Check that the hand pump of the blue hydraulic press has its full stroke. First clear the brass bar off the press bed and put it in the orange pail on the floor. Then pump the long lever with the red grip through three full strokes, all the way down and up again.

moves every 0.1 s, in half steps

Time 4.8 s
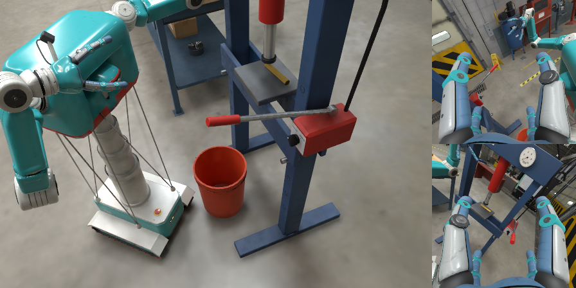C550 R426615414575520563559525423126t500427623i572500623m500572623r428500623e371673368 L461610538497525403409460492126t500573623i573500623m500427623r427500623e462666607

R498498501t500501500i499500500m500499500r501500500 L498498501
R506504499501502504500t500509500i491500500m500491500r509500500 L507504496501496502500
R519512498502504509500t500512500i488500500m500488500r512500500 L519512488506488508500
R538524497502508517500t500511499i489500499m500489499r511500499 L534522479509480512500
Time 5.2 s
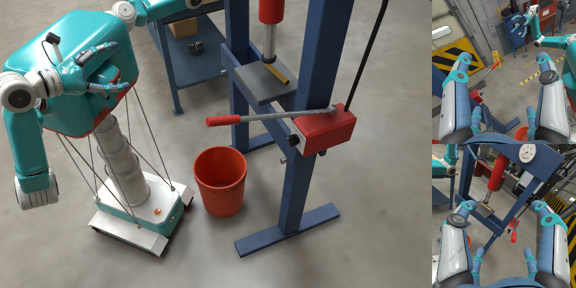C550 R429617414575523562556529422111t500438623i562500624m500562624r438500624e371673368 L464612536502528404411457486126t500573623i573500623m500427623r427500623e462666608

R555538494502514525500t500508499i490500499m500490499r510500499 L545530474513474515500
R565544493503516530500t500506500i489500500m500489500r511500500 L552538473512470517500
R568546489503516530500t500505500i488500500m500488500r512500500 L552540473512470517500
R570546492503516530500t500505500i488500500m500488500r512500500 L554542474512470517500
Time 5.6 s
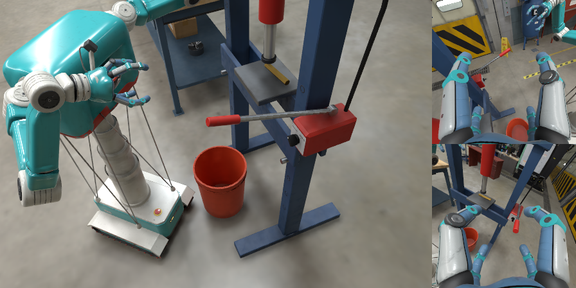C550 R442626412575537555541540418093t500445623i551500623m500551623r449500623e373672369 L474620531516537408421449466126t500573623i573500623m500427623r427500623e460665611

R570548492503518530500t500506500i495500500m500495500r505500500 L553542476512468517500
R570548492505518530500t500508500i495500500m500495500r505500500e535492519 L553544478510466517500
R568546491505516530500t500509500i496500500m500496500r504500500 L553546478511468515500
R567546493503516530500t500501500i493500499m500493499r507500499 L555550478511468515500
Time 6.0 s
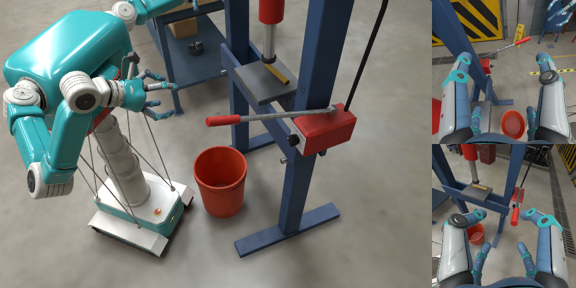C550 R460639409570554547518551416074t500455623i543500623m500543623r457500623e380669372 L488632525533549420441444441126t500573623i573500623m500427623r427500623e459662612

R565546493503516530500t500515498i474500494m500474494r526500494 L554550480509466514500
R555536494502514525500t500504500i495500500m500495500r505500500 L552552481507466514500e509500488
R540524495502510517500t500501500i507500501m500507501r493500501 L554556482507466514500e515508479
R521514497500506508500 L553558484507464514500
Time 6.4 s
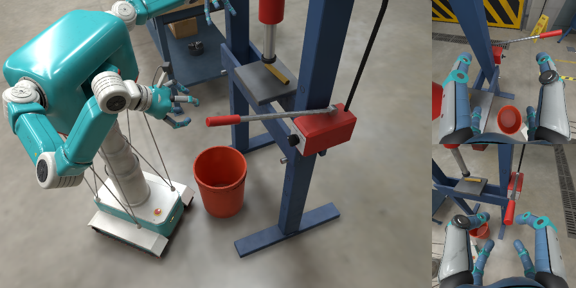C550 R471647408564564543502554416064t500459623i537500623m500537623r463500623e387666377 L501645521546558433464443426126t500573623i573500623m500427623r427500623e461662609

Ri508500501m500508501r492500501 L553560486507464512500
R498496501 L551564485506464510500
R497496503500500500500 L550568487504464509500
L552570490504464509500
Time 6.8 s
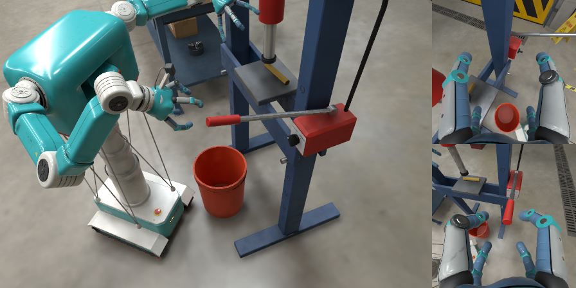C550 R471647408564564542501554416070t500458623i541500623m500541623r459500623e387666377 L511658519556564448487445418126t500573623i573500623m500427623r427500623e464665604

L551570492504462507500
L551572494503462505500
L548572497503462503500
L548576499501462502500
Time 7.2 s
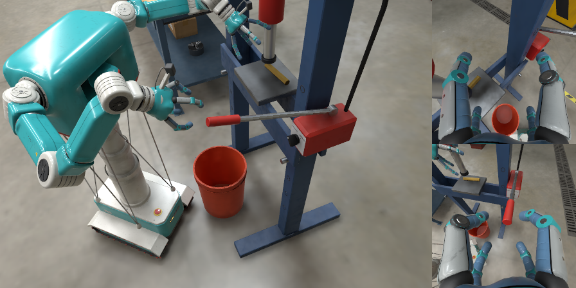C550 R471647408564564542501554416070t500458623i541500623m500541623r459500623e388666377 L524677518567568470516447417126t500573623i573500623m500427623r427500623e468670597

L546578498502462500500
L545582502502462499500
L544584504501464496500
L541584508499464494500
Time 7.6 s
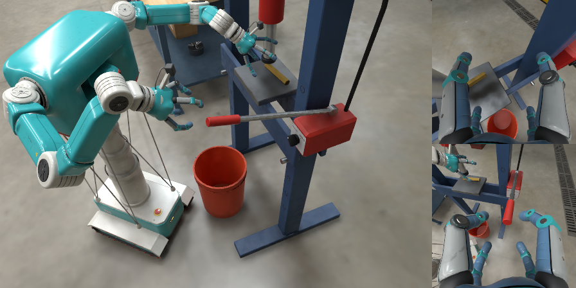C550 R471647408564564542501554416070t500458623i541500623m500541623r459500623e388666377 L534695519573567490537447424126t500573623i573500623m500427623r427500623e469678589

L539584509500464492500
L531570509500470492500
L519548507501480494500
L509526504501488496500
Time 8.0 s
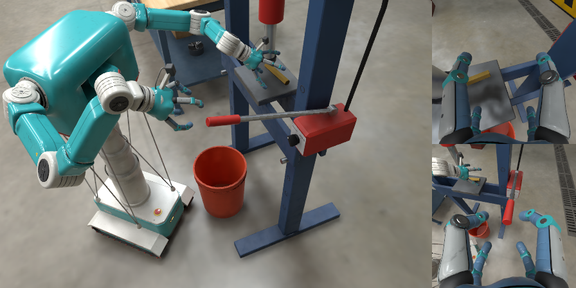C550 R471647408564564542501554416070t500458623i541500623m500541623r459500623e388666377 L541709521577563504549445432126t500573623i573500623m500427623r427500623e469686583

hold
hold
hold
hold
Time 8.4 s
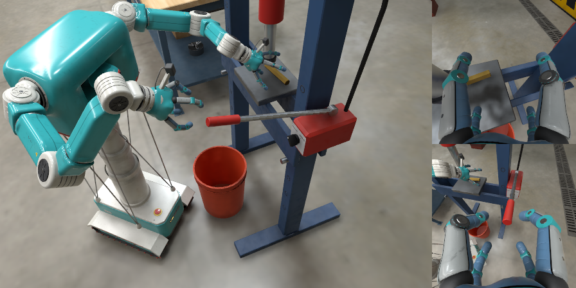C550 R471647408564564542501554416070t500458623i541500623m500541623r459500623e387666377 L541710521578563505549445432126t500573623i573500623m500427623r427500623e469686582

hold
R496494501 L498494501
hold
L498494501
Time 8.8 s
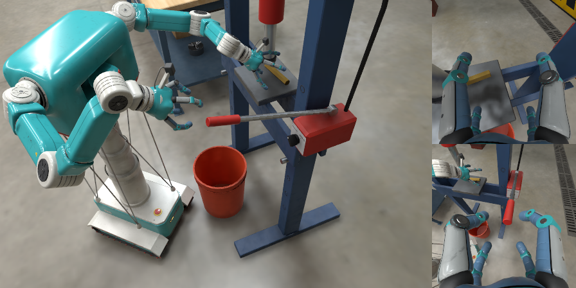C550 R471647408564564542501554416070t500458623i541500623m500541623r459500623e387666377 L541709521578563505549445432126t500573623i573500623m500427623r427500623e469686582

hold
hold
L515500506
L535506510500498500500
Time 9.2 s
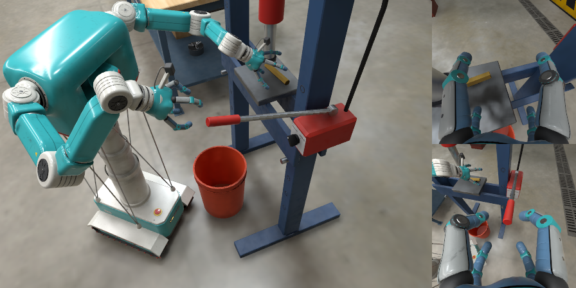C550 R471647408564564542501554416070t500458623i541500623m500541623r459500623e387666377 L543710522578563505549445432126t500573623i573500623m500427623r427500623e469686582

L556514517500496500500
L573520523
L584524526500496500500e511476472
L588524527e514472460
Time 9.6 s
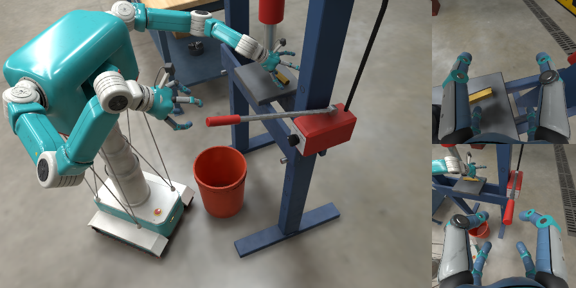C550 R471647408564564542501554416070t500458623i541500623m500541623r459500623e387665377 L557714526577563508551446434126t500573623i573500623m500427623r427500623e471684578

L586520527499496498500e510482451
L573522521e509484445
L554524517e506488450
L533528510500498500500
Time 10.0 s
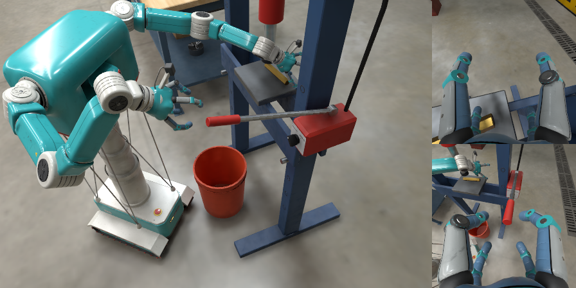C550 R471647408564564542501554416070t500458623i541500623m500541623r459500623e387665377 L575720531577563509552445435126t500573623i573500623m500427623r427500623e473680566

R498496501 L513532505
L500528500500500498500
L485516494500504498500e500504518
L471504485500508500500
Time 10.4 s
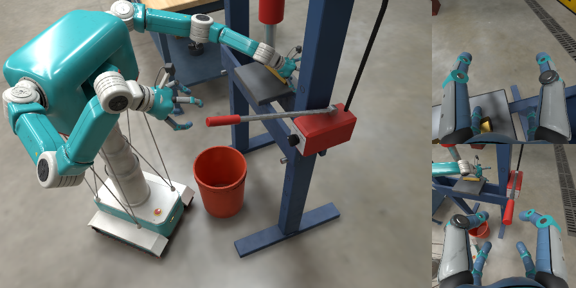C550 R471647408564564542501554416070t500458623i541500623m500541623r459500623e387665377 L574726530578562508551445434126t500573623i573500623m500427623r427500623e472682564

L454494479498512500500
L441496472498514500500
L435496472500514500500
L433496472500516500500m500498499
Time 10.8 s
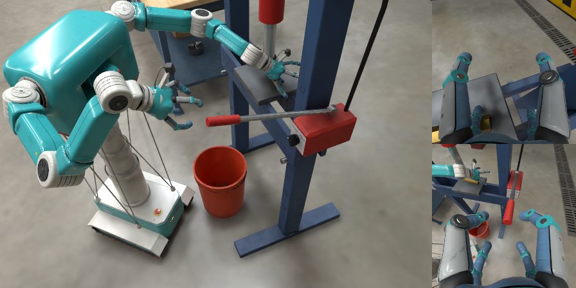C550 R471647408564564542501554416070t500458623i541500623m500541623r459500623e387665377 L561726524578562500544445429126t500573623i573500623m500429624r427500623e472682576

L433496480500516500500
L431496488500516500500m500497499
L430496494500518500500
L429496497500518500500
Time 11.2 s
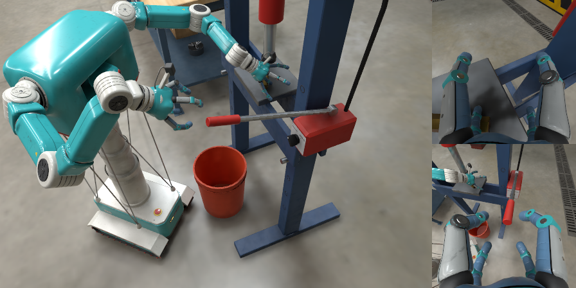C550 R471647408564564542501554416070t500458623i541500623m500541623r459500623e387665377 L546726521577562489534445424126t500573623i573500623m500428624r427500623e469683587

L431496506500518500500m500497499
L431496512498518500500
L432498519498518500500m500497498
L431498523500518500500
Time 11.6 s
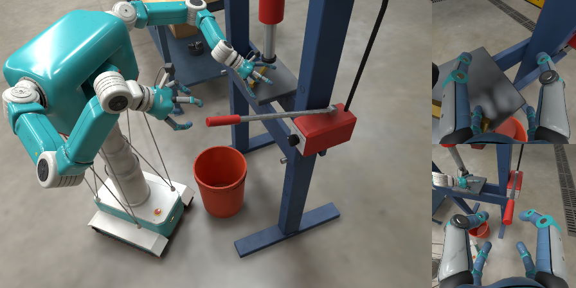C550 R471647408564564542501554416070t500458623i541500623m500541623r459500623e387665377 L531726524575562478523444420126t500573623i573500623m500429624r427500623e465682599

L433498529500518500500
L438498537500518500500m500495498
L443500542500518500500m500495498
L447500543500516500500m500495498
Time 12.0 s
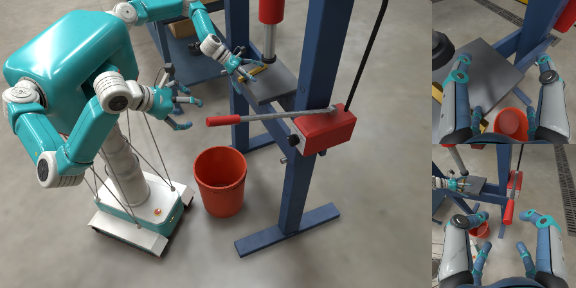C550 R471647408564564542501554416070t500458623i541500623m500541623r459500623e387665377 L518725531572562468512445418126t500573623i573500623m500428624r427500623e457677613

L456500537500514500500m500495498
L471496528500510500500
L487480513
L496466501t500496500i496500500m500503499r504500500
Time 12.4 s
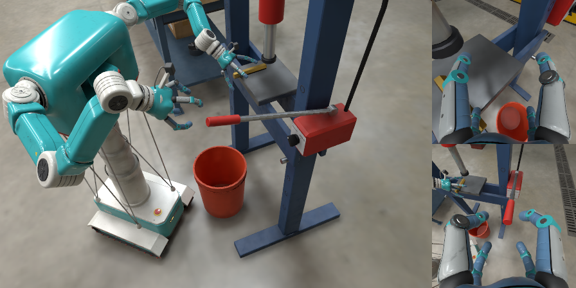C550 R471647408564564542501554416070t500458623i541500623m500541623r459500623e387665377 L513723536569562464507445417126t500572623i573500623m500425622r427500623e452672620

L499462504500490500500t500488500i488500500m500514501r512500500
L497468512500478500500t500488500i488500500m500514501r512500500
L495482521500470500500t500490499i489500499m500513500r511500499
L494494527500466502500t500494500i489500500m500512500r511500500
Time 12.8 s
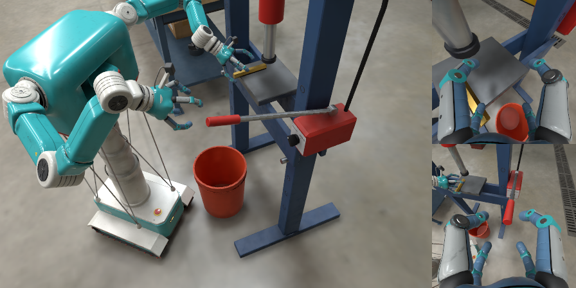C550 R471647408564564542501554416070t500458623i541500623m500541623r459500623e387665377 L512719539574563477521445419103t500558623i558500623m500441623r442500623e453671619

L495500532500464502500t500495500i489500500m500512500r511500500
L495502532500464500500t500496500i488500500m500512500r512500500
L493504529500464500500t500495500i488500500m500512500r512500500
L493504529500464502500t500493500i488500500m500512500r512500500e512512484
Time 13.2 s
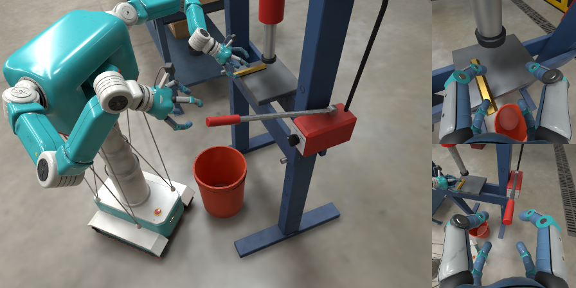C550 R471647408564564542501554416070t500458623i541500623m500541623r459500623e387665377 L512720546577563497542445428083t500552623i544500623m500456623r456500623e454675617

L493504529500464502500t500491500i495500500m500505500r505500500e512510484
L493504529500464502500t500490500i495500500m500505500r505500500
L494506527500464502500t500491500
L495506528500466500500t500498500i492500499m500508499r508500499
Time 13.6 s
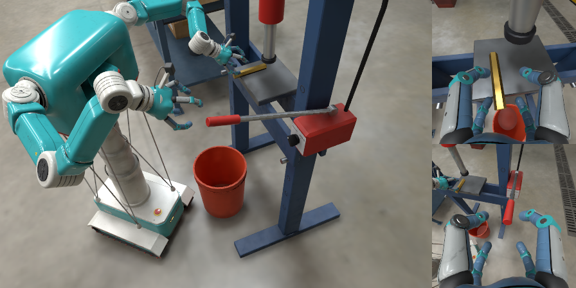C550 R471647408564564542501554416070t500458623i541500623m500541623r459500623e387665377 L511721553575564517561445442066t500541623i538500623m500462623r462500623e457677614

L496506526500468500500t500487497i478500494m500522494r522500494
L494504523500474502500t500496499i496500499m500504499r504500499
L495500511500484502500t500499500i507500501m500493501r493500501
hold
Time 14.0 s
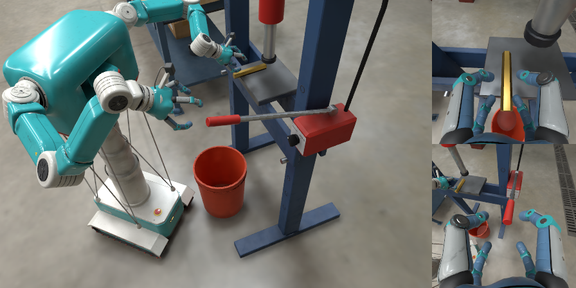C550 R471647408564564542501554416070t500458623i541500623m500541623r459500623e387665377 L510722556571565529569446453056t500537622i533500622m500467622r467500622e458680611

L500498502
hold
L500500502
L508510500500502498500
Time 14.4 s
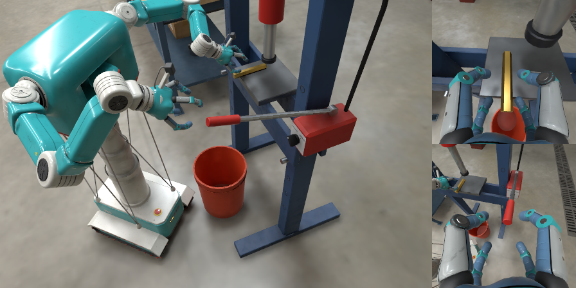C550 R471647408564564542501554416070t500458623i541500623m500541623r459500623e387665377 L511723557571564529569446452061t500538623i537500623m500463623r463500623e458680611

L516522500502504499500
L522532501
L524536504500502500500
L519532505
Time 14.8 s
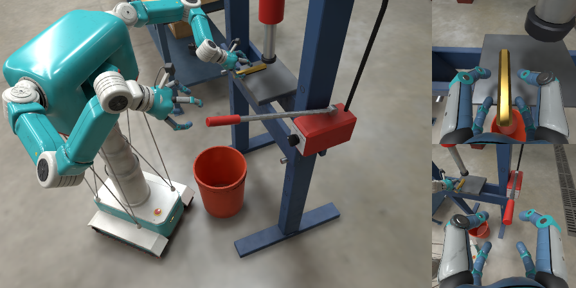C550 R471647408564564542501554416070t500458623i541500623m500541623r459500623e387665377 L516730557571564528568446451062t500538623i537500623m500462623r463500623e458683610

L513526505t500496500i496500500m500504500r504500500
L505514503i495500500r505500500
L500506502t500496500m500504500
L500504502t500496500i495500500m500504500r505500500
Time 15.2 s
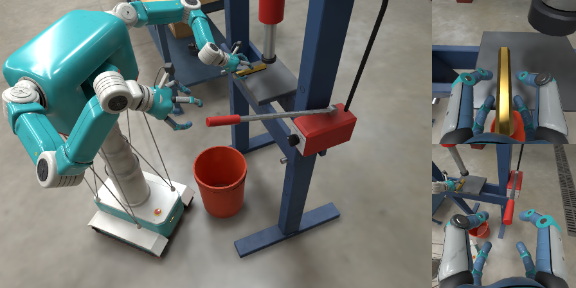C550 R471647408564564542501554416070t500458623i541500623m500541623r459500623e387665377 L517733557572564528568446450052t500533623i533500623m500468622r467500623e458685610

L500506500t500496500i496500500m500504500r504500500
Lt500498500i499500500m500500501r501500500
L498502501t500493498i489500497m500510498r511500497
Lt500484494i477500491m500521492r522500491
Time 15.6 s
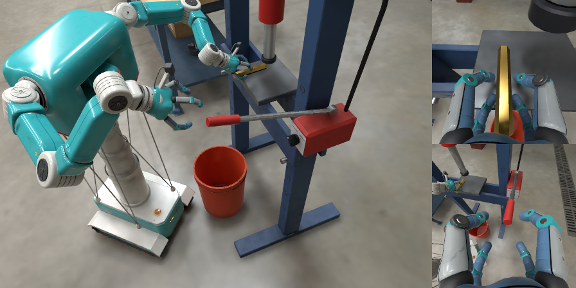C550 R471647408564564542501554416070t500458623i541500623m500541623r459500623e387665377 L517734557571564528568446450038t500527622i526500621m500475622r475500621e458685610

Lt500475488i465500481m500533482r534500481
Lt500473483i464500473m500539471r539500471
Lt500483489i474500480m500538471r539500470
Lt500489493
Lm500537471
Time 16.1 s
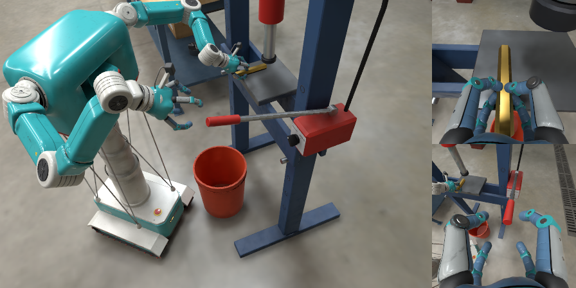C550 R471647408564564542501554416070t500458623i541500623m500541623r459500623e387665377 L517734558572564528568446450018t500510614i512500616m500479621r477500621e457686610

L498492500
L492484498
L485472494
L475460492
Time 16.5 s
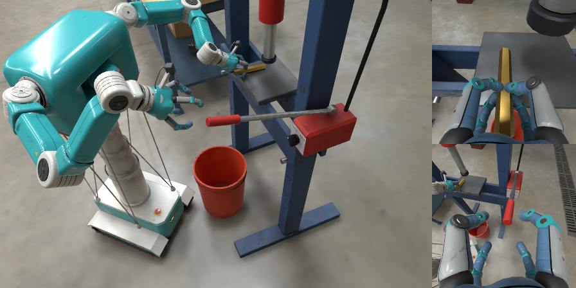C550 R471647408564564542501554416070t500458623i541500623m500541623r459500623e387665377 L515731557572564528568446450016t500509614i509500615m500480620r476500621e458685610

L471452491
L470446489t500492495i480500485m500534473r542500467
L470442489i484500488m499531475r543500465
L472438489t500491494m499530476r544500464e510462500
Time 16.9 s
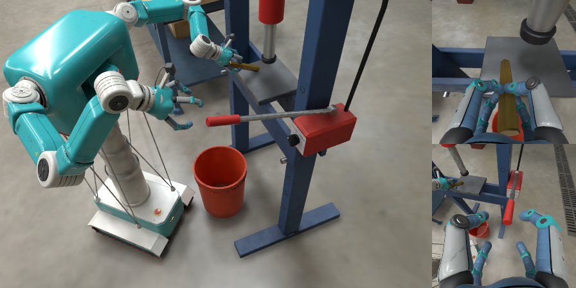C550 R471647408564564542501554416070t500458623i541500623m500541623r459500623e387665377 L509721554571564528568446450011t500509615i506500614m500484619r475500622e458681610

L471436491t500490493m499529476r544500463e511454498
L477446493m499529476e509460498
L483462494m498529476e507472497
L490480498i484501487m498529476e504482499
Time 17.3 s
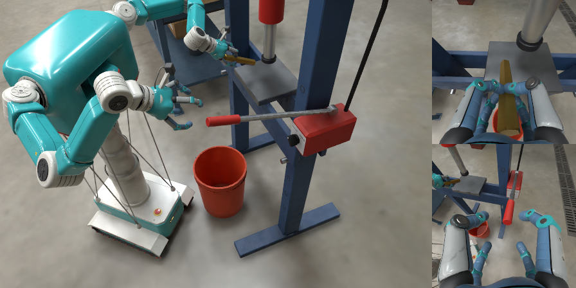C550 R471647408564564542501554416070t500458623i541500623m500541623r459500623e387665377 L505712553571564528568446451011t500509615i506500614m500484619r475500622e460673610

Li484501487m498529476r543501463
Lt499490492i484501488m497529477r543501463
L496494499500502498500t499490492i484501488m497529477r543501463
Lt499490492i484501488m497529477r543501464
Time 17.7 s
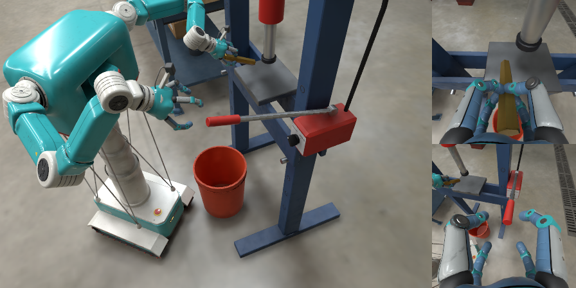C550 R471647408564564542501554416070t500458623i541500623m500541623r459500623e387665377 L505712553571564528568446450011t500509615i506500614m500484619r475500622e460672610

Lt499490492i484501488m496529477r543501464
L498492500t499490492i484501488m496529477r543501463
L495492485498504500500t499490492i485502488m496529477r543501463
L494492464496510501500t499490492i485502488m496529477r543501463
L492490438493518504500t499490492i485502489m496529477r543501463
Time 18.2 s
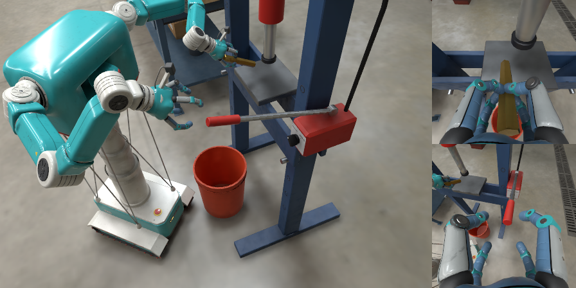C550 R471647408564564542501554416070t500458623i541500623m500541623r459500623e387665377 L505712551572565526567446449011t500509614i506500614m500484619r475500622e461672608

L488490419492526506500t499489492i486502489m495528478r543501463
L483492408492530506500t499489492i486502490m495528478r543501463
L479500407492532508500t499489492i486502490m495528478r543502463
L474510410493534511500t499489492i486502490m495528478r543502463
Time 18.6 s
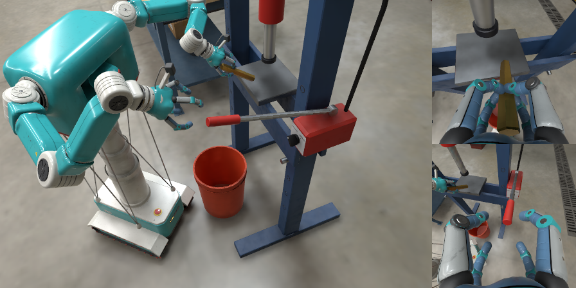C550 R471647408564564542501554416070t500458623i541500623m500541623r459500623e387665377 L503712533571570508559447440011t500509615i506500614m500484619r475500622e466676599

L471524421497532512500t499489492i487502491m495528479r543502463
L468544435501530515500t499489492i487502491m494528479r543502463
L469562449504528519500t499489491i487502491m494528478r543502462
L471578468507524522500t499489491i487502491m494528479r543502462
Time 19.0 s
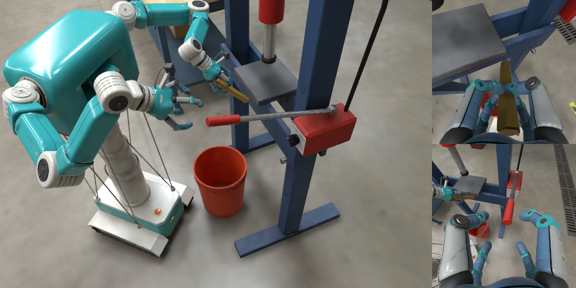C550 R471647408564564542501554416070t500458623i541500623m500541623r459500623e387665377 L497721516562578492550452428011t500509615i506500614m500484619r475500622e468681592

L473586483509520523500t499489491i488503491m494528479r543502462
L475592494510518525500t499489492i488503492m494528479r542502463
L477590501510516527500t499489491i488503492m494527479r542502463
L479590509510512527500t499489491i488503492m493527479r542502462
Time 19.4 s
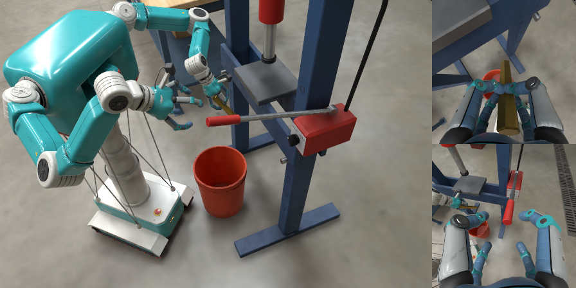C550 R471647408564564542501554416070t500458623i541500623m500541623r459500623e387665377 L491744513542590490546469416011t500509614i506500615m500484619r475500622e466689590

L478590515510510527500t499489491i489503492m493527479r543502462e493524496
L477590519510510525500t499489491i489503493m493527480r542502463
L476588521510510525500t499489491i489503493m493527480r542502463
L473588527508508527500t498489491i489503493m493527480r542502462
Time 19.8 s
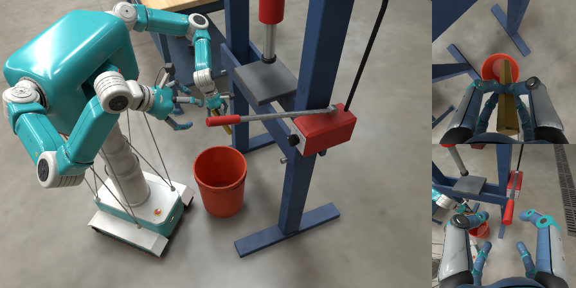C550 R471647408564564542501554416070t500458623i541500623m500541623r459500623e387665377 L486766517523597496544486411011t500509614i506500615m500484619r475500622e464696588

L471586528509508525500t498489491i490503493m493527480r542502462
L468584529507508524500t498489491i490503493m492527480r542502462
L468584531507508522500t498489491i490503494m492527480r542502462
L467584535507508522500t498489491i490503494m492526480r542502462
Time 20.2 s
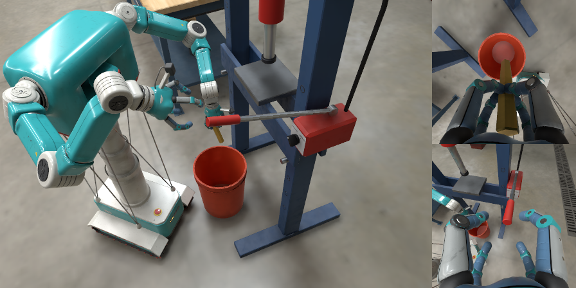C550 R471647408564564542501554416070t500458623i541500623m500541623r459500623e387665377 L479786524505600501540499408011t500509614i506500615m500484619r475500622e461704587

L465582535505506522500t498488491i491504495m492526481r542502462
L465576535504506519500t498488491i491504495m492526481r542502462
L465568533505506515500t498488491i491504495m491526481r542502462
L475548527504504511500t498488491i491504495m491526481r542503461
